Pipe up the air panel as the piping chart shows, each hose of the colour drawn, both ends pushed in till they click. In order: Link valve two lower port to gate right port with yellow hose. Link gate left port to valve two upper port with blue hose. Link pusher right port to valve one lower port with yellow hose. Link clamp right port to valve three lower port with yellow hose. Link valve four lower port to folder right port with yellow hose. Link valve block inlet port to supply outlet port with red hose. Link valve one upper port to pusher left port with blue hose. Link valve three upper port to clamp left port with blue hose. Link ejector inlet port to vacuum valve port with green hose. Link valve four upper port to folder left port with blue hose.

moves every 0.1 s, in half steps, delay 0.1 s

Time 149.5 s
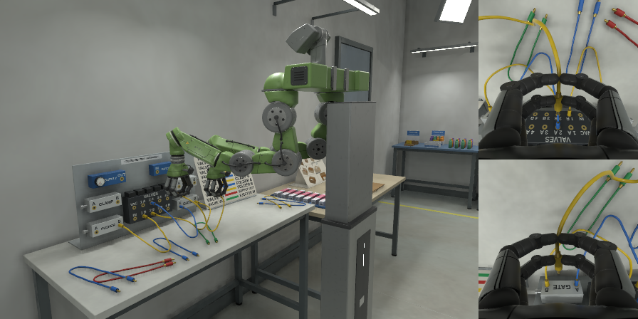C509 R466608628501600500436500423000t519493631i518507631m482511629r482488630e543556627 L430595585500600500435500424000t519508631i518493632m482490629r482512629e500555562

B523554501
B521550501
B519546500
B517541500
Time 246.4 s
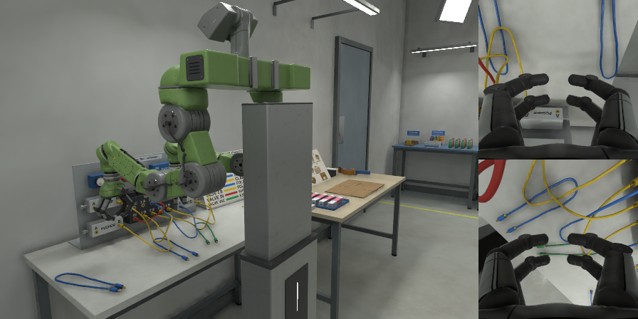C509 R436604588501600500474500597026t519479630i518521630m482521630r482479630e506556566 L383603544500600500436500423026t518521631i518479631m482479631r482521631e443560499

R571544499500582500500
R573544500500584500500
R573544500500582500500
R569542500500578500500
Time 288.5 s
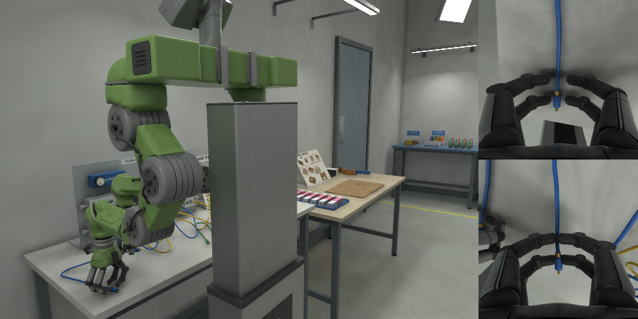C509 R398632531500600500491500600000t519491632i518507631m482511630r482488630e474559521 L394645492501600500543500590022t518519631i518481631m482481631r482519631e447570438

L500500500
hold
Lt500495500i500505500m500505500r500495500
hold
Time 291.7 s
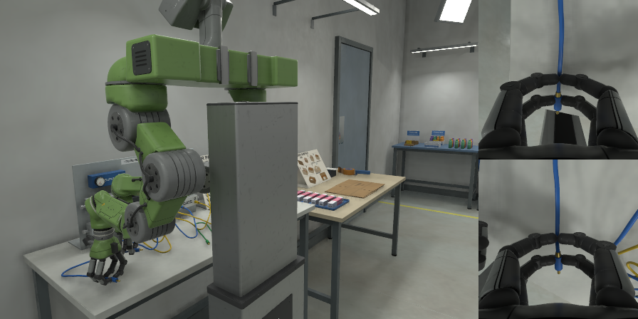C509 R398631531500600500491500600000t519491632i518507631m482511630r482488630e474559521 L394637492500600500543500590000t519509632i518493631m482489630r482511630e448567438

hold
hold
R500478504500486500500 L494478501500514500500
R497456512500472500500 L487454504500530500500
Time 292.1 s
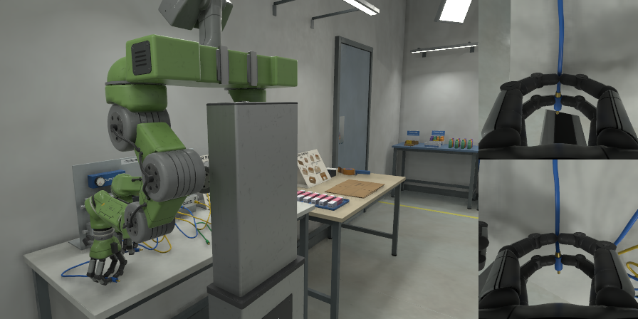C509 R398630531501600500487500599000t519491632i518507631m482511630r482488630e474559521 L393635492501600500546500589000t519509632i518493631m482489630r482511630e447566438

R494434519500460500500 L477430507500546500500
R493424521500454500500 L470416508500558500500
R493432521500456500500 L465412510500566500500
R493450521500462500500 L461418512498570501500
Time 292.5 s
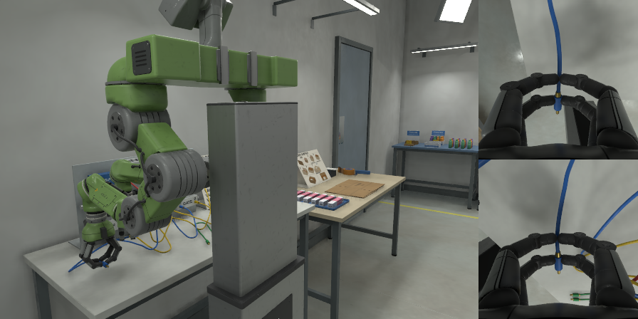C509 R396617535500600500461500592000t519491632i518507631m482511630r482488630e473555522 L388621494500600500573500569000t519509632i518493631m482489630r482511630e445563441

R492456524500458500500 L453432514498574501500
R490454529499452498500 L449444514500576500500
R489450532499448498500 L449448514500578500500
R487450533500446500500 L447448515500578500500
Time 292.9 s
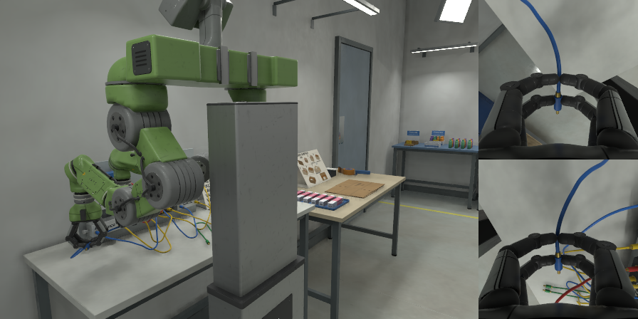C509 R393606542500600500430500571000t519491632i518507631m482511630r482488630e468550525 L376606497500600500599500513000t519509632i518493631m482489630r482511630e435559449

R487448533500444500500 L447448515500580500500
R490448534500444500500 L447448515501580502500
R489448532502446499500 L450448516501578502500
R489450532502448499500 L451450513500576500500
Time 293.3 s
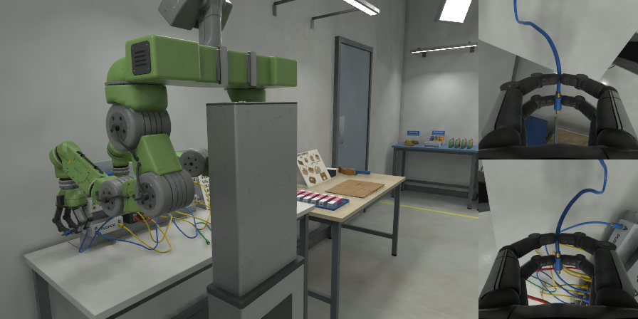C509 R390596549500600500407500537000t519491632i518507631m482511630r482488630e464546529 L365596500500600500590500456000t519509632i518493631m482489630r482511630e424555456

R489450532500446500500 L449448514500578500500
R489448532500446500500 L447448515501580502500
R490448534500446500500 L447448515501580502500
R489448532500446500500 L450448516501580502500
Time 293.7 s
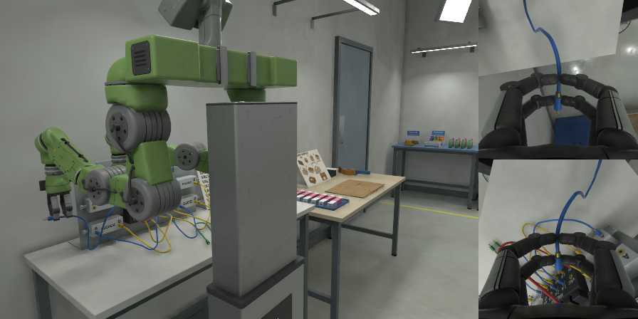C509 R387586555500600500400500503000t519491632i518507631m482511630r482488630e460542532 L354586503500600500557500418000t519509632i518493631m482489630r482511630e416550461

R489450532500446500500 L450448516501578502500
R489450532500446500500e471480523 L451448513501576502500
R489448532500446500500 L451448513500578500500
R489448532500446500500 L450448516500580500500
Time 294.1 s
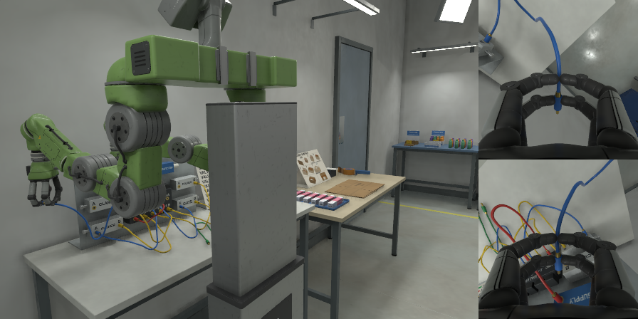C509 R384576562500600500407500463000t519491632i518507631m482511630r482488630e455536536 L343576506500600500502500400000t519509632i518493631m482489630r482511630e405542466

R492448533500446500500 L450446516501578502500
R493452530500450500500 L453450514501574502500
R494458525501458502500 L463458511501562502500
R495470518501470502500 L475468508501544502500
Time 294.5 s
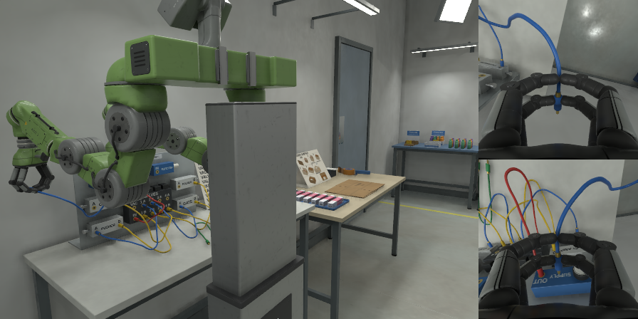C509 R381565570500600500430500429000t519491632i518507632m482511630r482488630e449528541 L331565509501600499445500417000t519509632i518493631m482489630r482511630e393529472

R500482509500484500500 L488482503501524502500
R504492503500494500500
hold
hold
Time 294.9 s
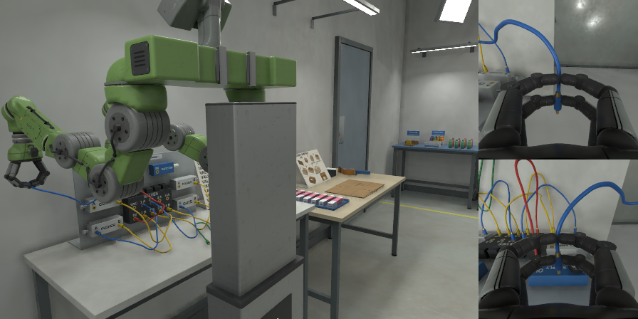C509 R381563571500600500436500424000t519491632i518507632m482511630r482488630e448526542 L329563510501600500436500423000t519509632i518493631m482489630r482511630e391527473

hold
hold
B500497500
B500489500
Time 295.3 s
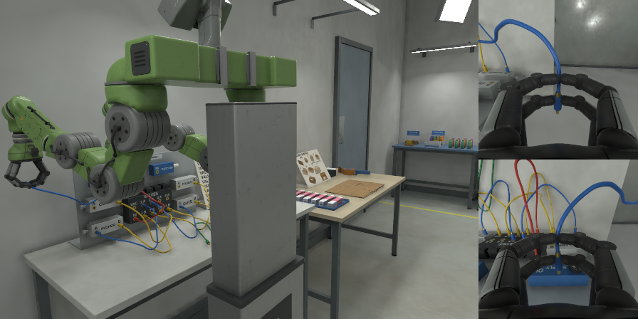C509 R381563571500600500435500424000t519491632i518507632m482511630r482488630e448526542 L329563510500600500436500423000t519509632i518493631m482489630r482511630e391528473

B500477500
B500465500
B500454500
B500446500
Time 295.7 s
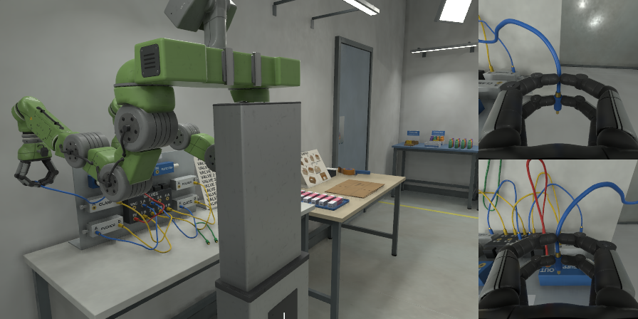C509 R389563581500600500435501424000t519491632i518507632m482511630r482488630e457526553 L337563520501600500436500423000t519509632i518493631m482489630r482511630e400528484

B500441500
B500439500
B500439501
B500442501
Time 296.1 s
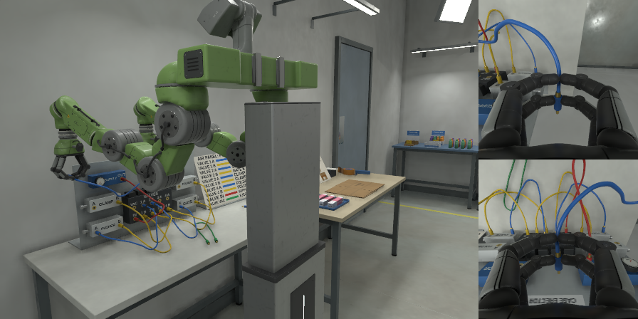C509 R405563599500600500435500424000t519491632i518507632m482511630r482488630e469526567 L353563538500600499436500423000t519509632i518493631m482489630r482511630e412528498

B500449500
B500457500
B500467500
B500479500
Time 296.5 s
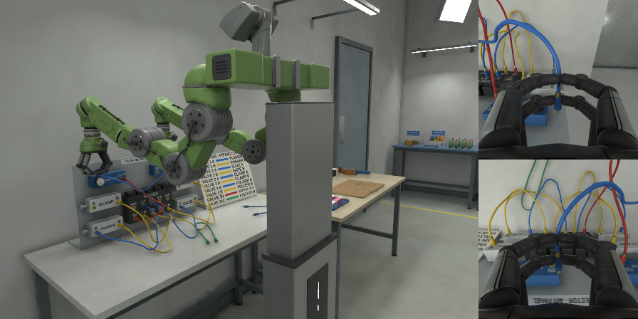C509 R418563615500600500435500424000t519491632i518507632m482511630r482488630e483526584 L366563554500600499437500423000t519509632i518493631m482489630r482511630e426528515

B500491500
hold
hold
hold
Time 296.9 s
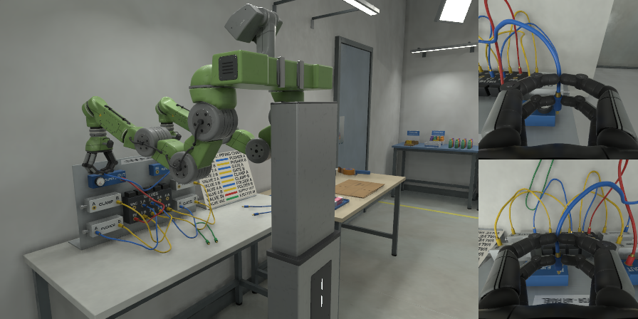C509 R419563617500600500436500424000t519491632i518507632m482511630r482488630e487526588 L367563556500600500437500423000t519509632i518493631m482489630r482511630e430528519

hold
hold
hold
hold
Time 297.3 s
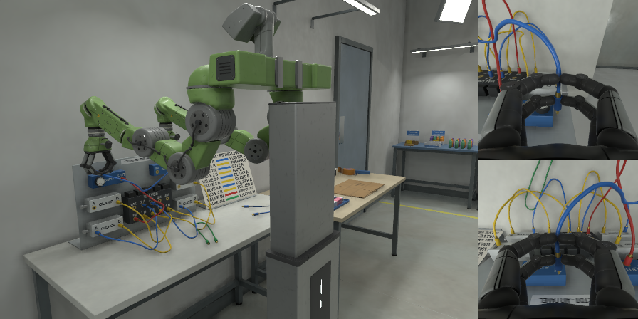C509 R420563617500600500435500424000t519491632i518507632m482511630r482488630e487526588 L368563556500600500437500423000t519509632i518493631m482489630r482511630e430528519

hold
hold
hold
hold
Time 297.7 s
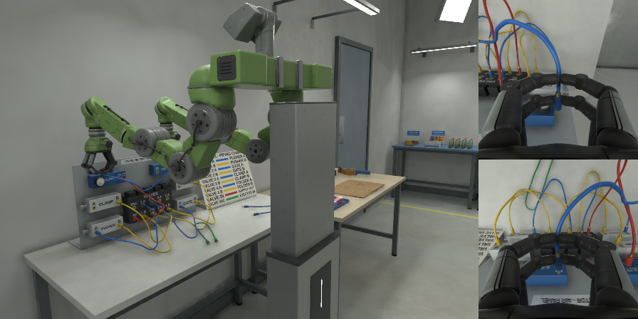C509 R419563617500600500435500424000t519491632i518507632m482511630r482488630e487526588 L368563556500600500437500423000t519509632i518493631m482489630r482511630e430528519

R507522501499500503500 L504522500
R507550501495500504500 L506548499
R506582499494500505500e515552504 L506580499e507556497
R504600500493500508500 L502598499501500502500
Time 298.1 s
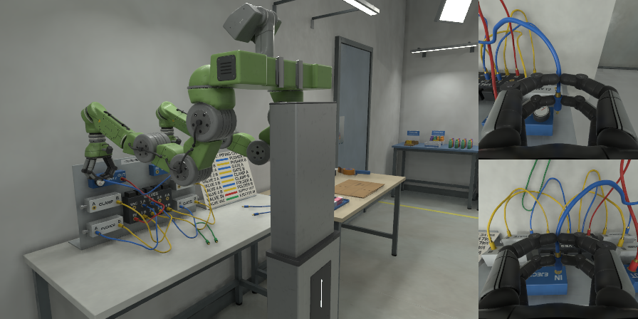C509 R420570617498600498435497424000t519491632i518507632m482511630r482488630e488531588 L368570556500600500437500423000t519509632i518493631m482489630r482511630e430532519

R504612498491500509500 L501608497501502502500
R504612498491500509500 L499604498
R504608498494500510500 L494588505
R500602500494502510500 L488568512502500504500
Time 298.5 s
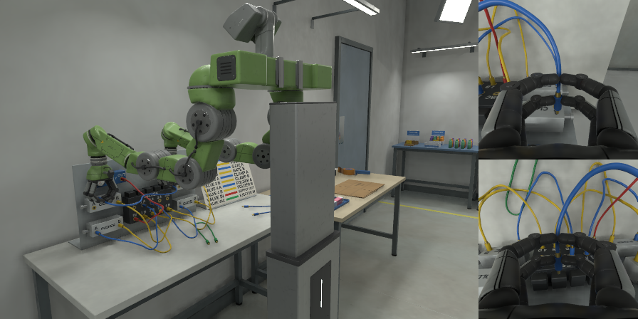C509 R420593617493599492436489424000t519491632i518507632m482511630r482488630e492546589 L367592556500600500436500423000t519509632i518493631m482489630r482511630e432547518

R492586506495502507500 L487546515e490510507
R485564510 L488530512
R482542509 L495514507
R486526507 L499504503
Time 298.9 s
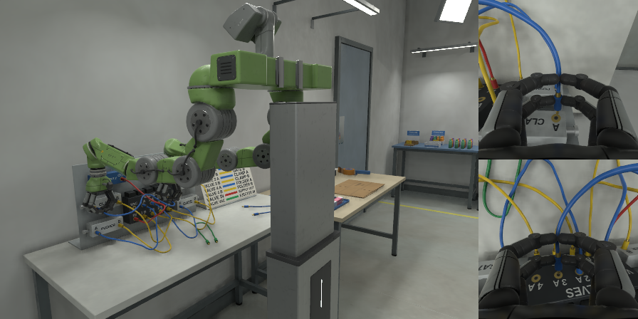C509 R416612618490599489436485425000t519491632i518507632m482511630r482488630e492555590 L364602559499600500436500423000t519509632i518493631m482489630r482511630e430551519

R493510503
hold
hold
hold
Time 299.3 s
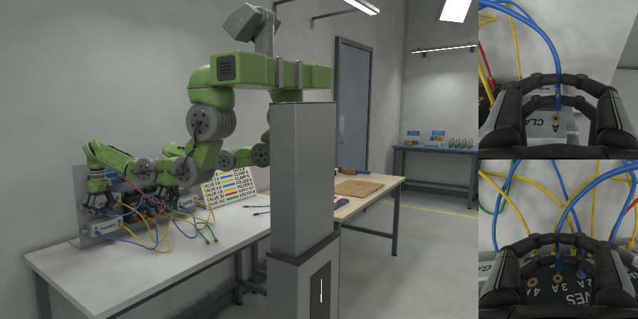C509 R415613619489599489436485425000t519491632i518507632m482511630r482488630e491555591 L364602559499600501436500423000t519509632i518493631m482489630r482511630e430551519

L504498500
hold
hold
hold
R499498507 L497496508
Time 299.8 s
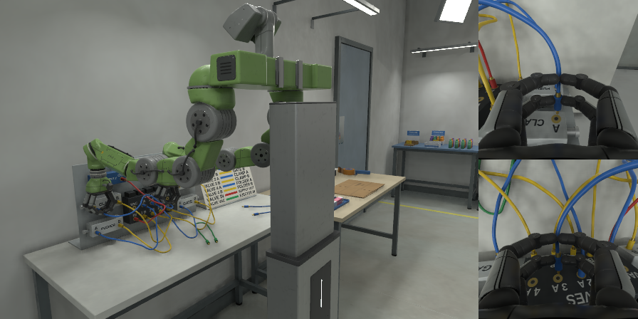C509 R415613619489599489436485425000t519491632i518507632m482511630r482488630e491555591 L364602559499600501436500423000t519509632i518493631m482489630r482511630e430552519

R494498514 L492498515
R489500514 L490498516
R490500512501500502500 L490498512501500502500
R495496507503500505500 L495496507504500503500
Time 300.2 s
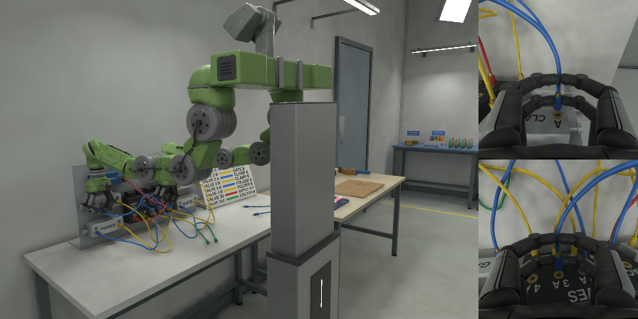C509 R413613621489599489436485425000t519491632i518507632m482511630r482488630e489553592 L361602562499600501436500423000t519509632i518493631m482489629r482511630e428550521

R498496505505500506500 L497496504504500505500
R496496506 L496494506504500505500
R493494508 L493494508
R488492512501502502500 L488494512
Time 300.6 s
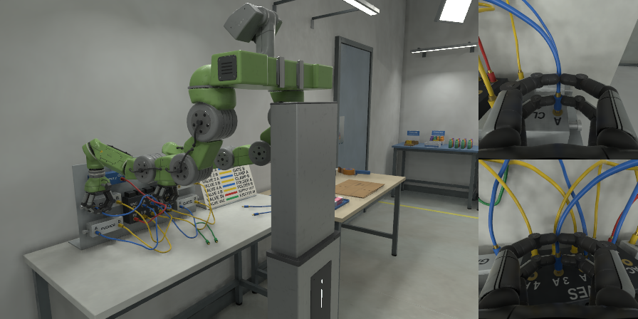C509 R412614622487599491436485425000t519491632i518507632m482511630r482488630e489554592 L361602562497600503436500423000t519509632i518493631m482489630r482511630e428550521

R486490516 L484492517
R482490518 L483488519
R478488519 L479488521m500530476
R478488519 L479488521
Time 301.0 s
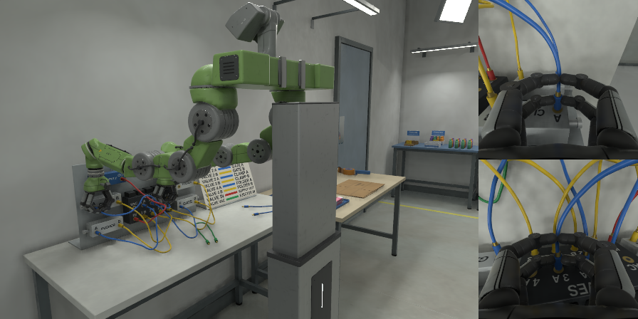C509 R411613623487599491436485425000t519491632i518507631m482511630r482488630e487552594 L359602563497600503436500423000t519509632i518493631m482489630r482511630e426548522

Lr500470475
R486490513502500504500 Lm500530475
R488490512 L487492515
R495494507 L494496510
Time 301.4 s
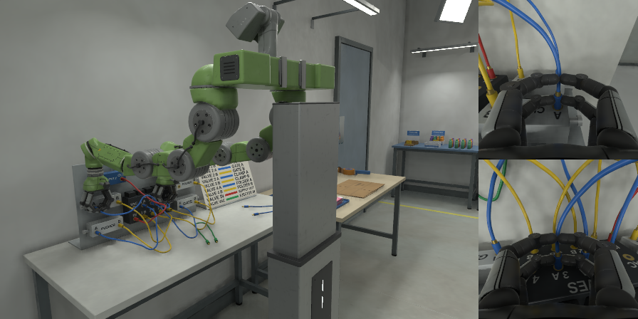C509 R410613624487599491436485425000t519491632i518507631m482511630r482488630e486550595 L359602563497600502436500423000t519509631i518493631m482489630r482511630e425547523

R501498502 L501498502
R503498501 L501500502
R503498501
hold
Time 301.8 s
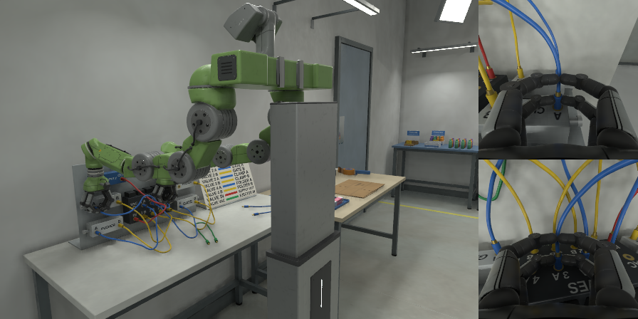C509 R410613624486599492436485425000t519491632i518507631m482511630r482488630e487552594 L359602563497600503436500423000t519509631i518493631m482489630r482511630e426549522

L500498504
Rt499522481i500468471 Li500531471
Rt499516487i500476480m500478483r500523483 Lt499484487i500524480m500523483r500477483
R503498501t500503495i500493493m500492494r500509494 L501498502t500497495i500507493m500508494r500492494
Rt500494499i500507499m500504500r500497500 Lt500506499i500493499m500497500r500503500
R503500501t500492499i500510499m500506500r500495500 L501498502t500507499i500490499m500495500r500505500
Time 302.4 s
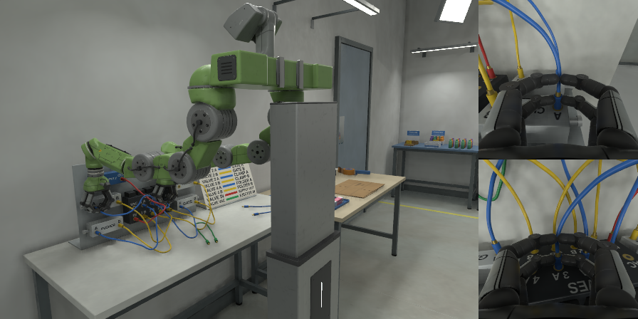C509 R410613624486599492436485425002t519490630i518508630m482512630r482488630e488553593 L359602563497600503436500423001t519510630i518492630m482488630r482512630e427549522

Rt500492500i500511500 L501496502t500508501i500489500m500494501r500505501
R505496497t500496501i500507501m500505501r500496501 L504494498t500504501i500493501r500504501
R511482495t500499500i500502500m500501500r500499500 L510484493t500501500i500498500m500499500r500501500
R520472490500502500500t500499500i500501500m500502500r500498500 L516470488t500501500i500499500m500498500r500502500
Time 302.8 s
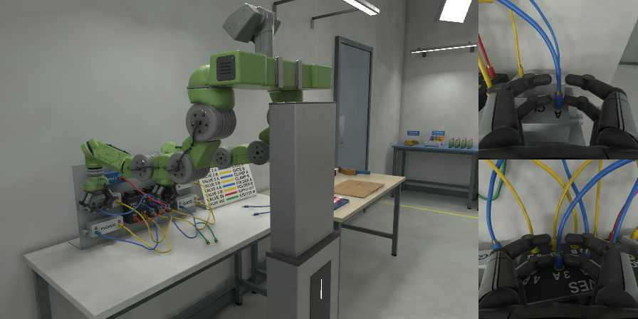C509 R411612624486599492436485425019t518483631i518518631m482517631r482483631e489553593 L359601564497600503436500423018t519517631i518483631m482483631r482517631e427549521

R531466487500508500500t500499500m500501500 L528452484501494502500t500504500i500496500m500496500r500504500
R545468487502520499500 L538440486500486500500
R556478495504544498500 L549428501499470498500i500497500
R560494504503566496500 L556422515499456498500
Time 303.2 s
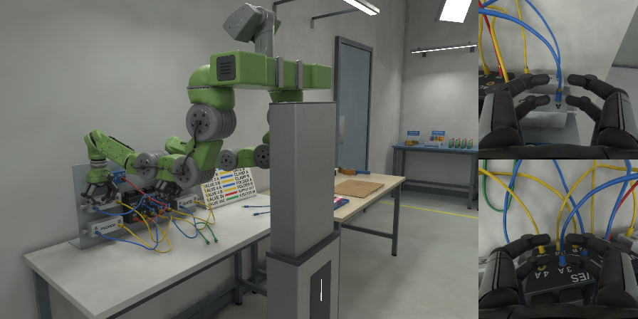C509 R417606622485599495428485432020t518482631i518518630m482518630r482482631e494555590 L364591561496600503442500419025t519520631i518480631m482480631r482520631e431547520

R563502510502578495500 L565434524499442498500
R563502511502582495500e539518483 L573456531498430496500
R563502510504582494500 L581478534498424496500
R563502510503580492500 L585492534500420496500
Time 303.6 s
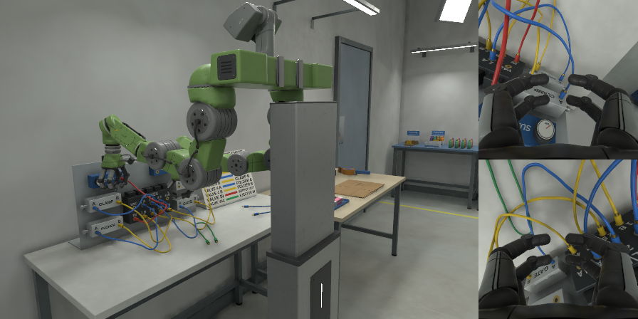C509 R430606624488599505402489482020t518482631i518518630m482518631r482482631e504559586 L378579567495600501483500402026t519521631i518479630m482479631r482521631e439539520

R564504509501580493500e513500496 L587500533500418496500e542496509
R563502511501582493500e511504499 L588498535500416496500e538508510
R563502510499582494500e507506501 L585500534500416496500e536510509
R561500511499582494500e507506501 L585500534501416497500e536508509
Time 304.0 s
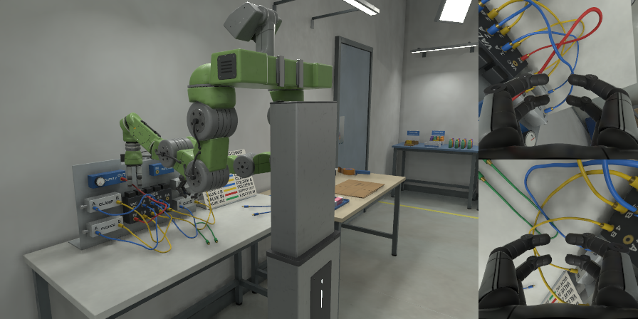C509 R445607627499600510412494547020t518482631i518518630m482518631r482482631e511561583 L398579575497600499548501412026t519521631i518479630m482479631r482521631e451538522

R563502511499582494500e505506502 L588500535501416497500e536510509
R563502511497582495500e504504505 L588500535501416497500e533510508
R558502510496576495500e525442501 L587500533501418497500e531504509
R548502508496564497500 L585500532501420497500
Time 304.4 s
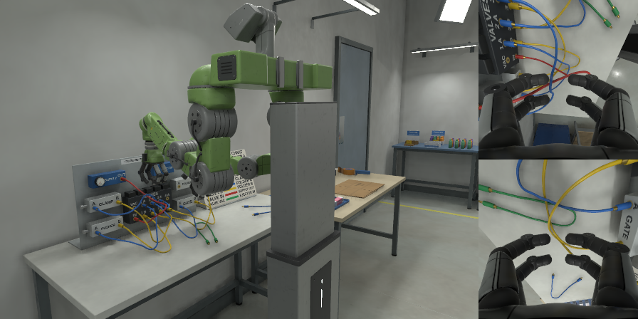C509 R456608629507600507447498585020t518482631i518518630m482518631r482482631e515563584 L414579582498600499586501449026t519521631i518479630m482479631r482521631e457540523

R531500505499540498500 L581504530502422499500e526512507
R516502501501518497500 L575520526504428498500e526528507
Re496494502 L555548522502444499500e521538501
L539576517502460499500
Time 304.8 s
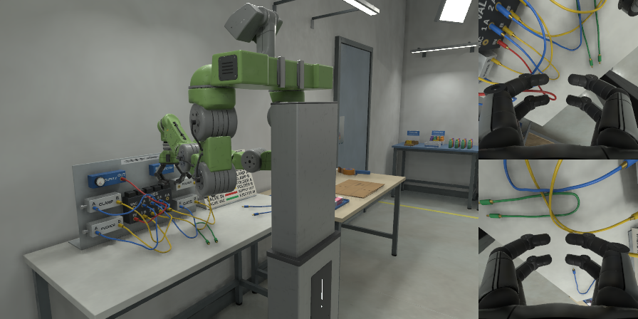C509 R462608630510599504470499596020t518482631i518518630m482518631r482482631e518556583 L430582588499600500600501501026t519521631i518479630m482479631r482521631e464542524

L531598509502470499500
L526602507502474499500
L525604506502476499500
L525602506503478501500
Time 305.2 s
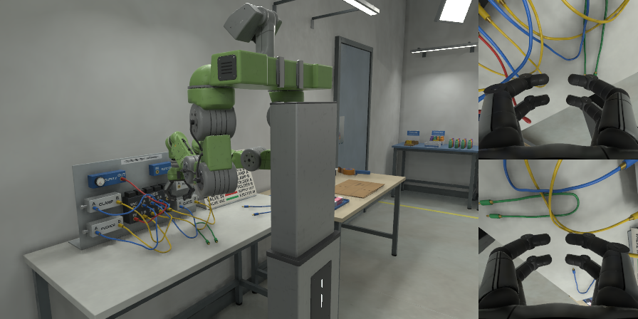C509 R462608630510599504470499595020t518482631i518518630m482518631r482482631e518554583 L437605592500600499597500526026t519521631i518479630m482479631r482521631e468555522

L521584506503482501500
L515560504503488501500
L507530501
R501498497 L503510496500498500500
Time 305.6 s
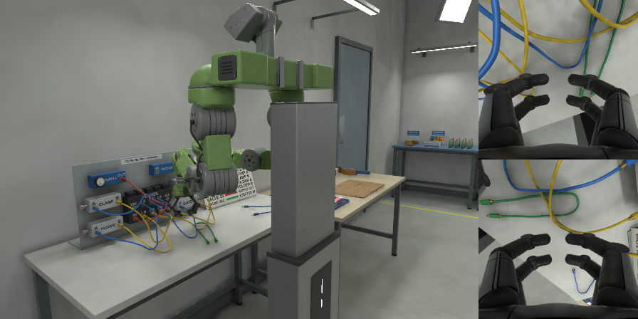C509 R462608631510599504470499595020t518482631i518518630m482518631r482482631e518554583 L440619593500600500594500535026t519521631i518479630m482479631r482521631e469561521

hold
hold
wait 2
L499498498
R501498497
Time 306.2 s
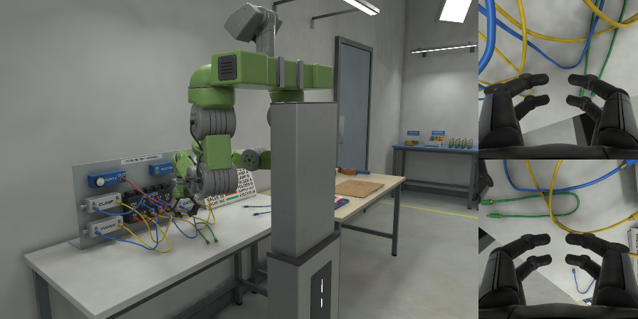C509 R462608630510599504470499595020t518482631i518518630m482518631r482482631e518554583 L440619593500600500594500535026t519521631i518479630m482479631r482521631e469561521

hold
hold
B499500500
B493505500
R501498497 B482513500
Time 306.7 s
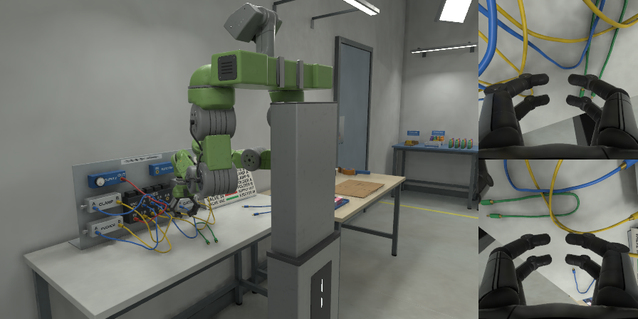C509 R462608630510599504470500595020t518482631i518518630m482518631r482482631e519554582 L440619592500600500594500535026t519521631i518479630m482479631r482521631e470561520

B470523500
L502494486503500501500 B460530500
B454534500
B454534500
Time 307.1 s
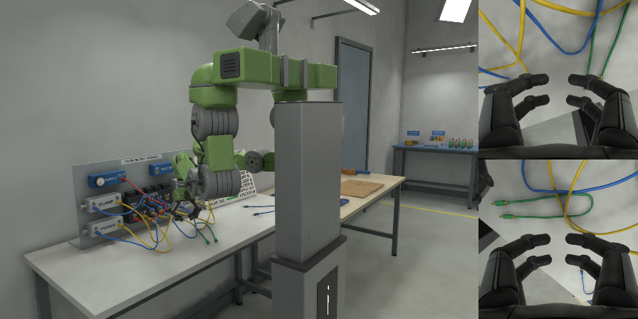C509 R465608618510599503470500595020t518482631i518518630m482518631r482482631e522554569 L443619580500600499594501535026t519521631i518479630m482479631r482521631e473561507

R500500500 B458531499
B467525499
B478516500
hold
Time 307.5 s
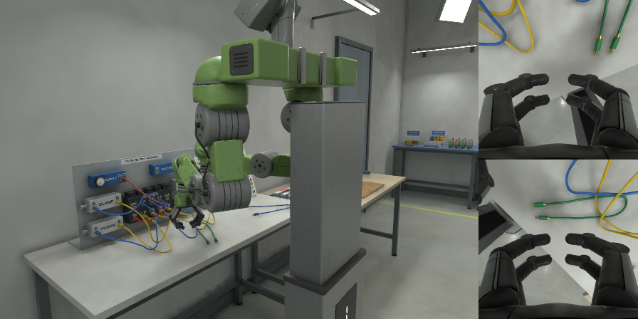C509 R471607592510599504470499595020t518482631i518518630m482518631r482482631e527554546 L449618555499600501594500535026t519521631i518479630m482479631r482521631e478561484

hold
hold
L501500502
hold
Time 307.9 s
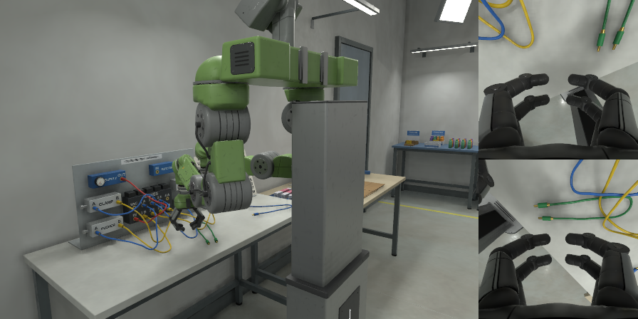C509 R471608593510599504470500595020t518482631i518518630m482518631r482482631e527554546 L449619556500600500594500535026t519521631i518479630m482479631r482521631e478561484

hold
hold
hold
hold
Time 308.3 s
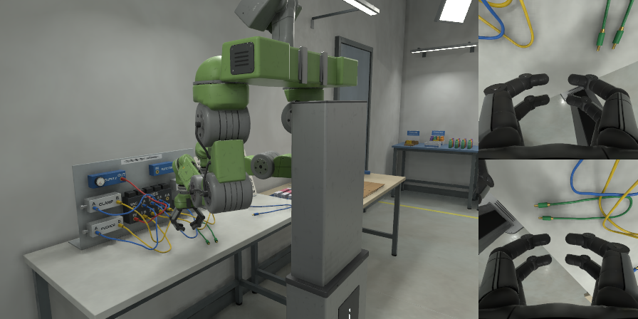C509 R471607592510599504470499595020t518482631i518518630m482518631r482482631e527554546 L449619554499600500594500535026t519521631i518479630m482479631r482521631e479561484

hold
hold
R503522496 L504500498
R503548496 L506500499
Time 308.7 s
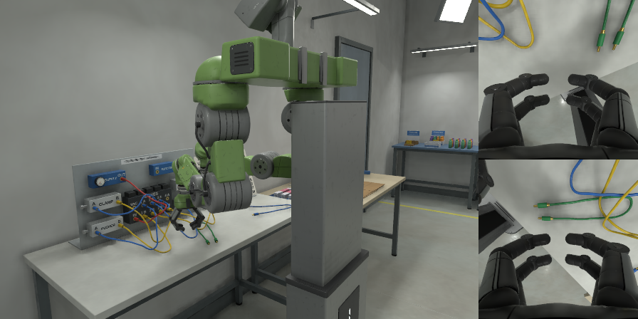C509 R471608593510599504470499595020t518482631i518518630m482518631r482482631e527555546 L449619555500600500594500535026t519521631i518479630m482479631r482521631e479561484

R504576498
R503590501
R501584502
R501562502499500503500
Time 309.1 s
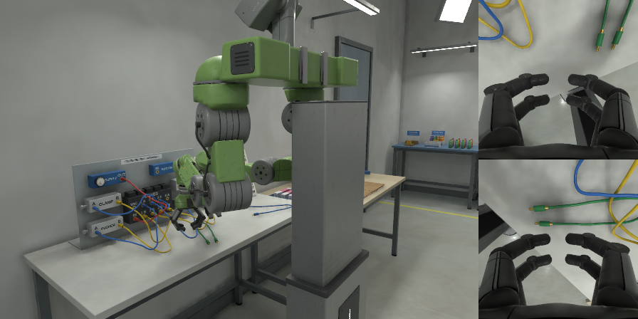C509 R471625593511599503470500595020t518482631i518518630m482518631r482482631e527562546 L449619555500600500594500535026t519521631i518479630m482479631r482521631e479561484

R502534499
hold
L503498496
hold
